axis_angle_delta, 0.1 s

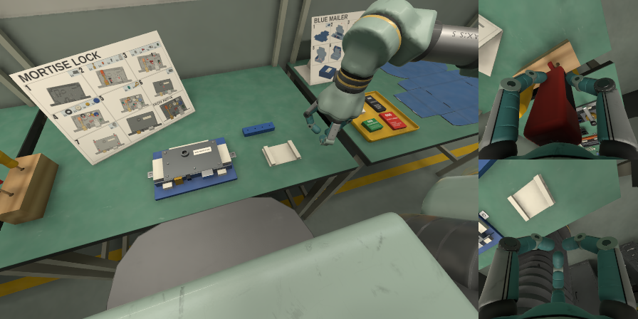R 347 -328 170, 0 0 -100, -86 -50 0, 15, tips 0 -15 132, 14 8 132, -13 8 133. L 467 508 173, 1 -1 -100, -100 1 -1, 39, tips 0 22 145, 24 -15 146, -27 -17 146. Base. Camera 94 -20 536, 54 -17 -82, -29 -96 0

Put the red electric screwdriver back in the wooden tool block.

right position: 0.0 0.0 0.0; gripper: 1.5; thumb: 0.0 0.0 0.0; index: 0.0 0.0 0.0; middle: 0.0 0.0 0.0
left position: 0.0 0.0 -1.7; rotation: -0.44 -0.89 0.06 0.1; gripper: 2.3; thumb: -0.1 -1.3 -0.6; index: -4.3 1.3 -2.8; middle: 4.3 1.4 -2.6
base: 0.0 0.0 0.0
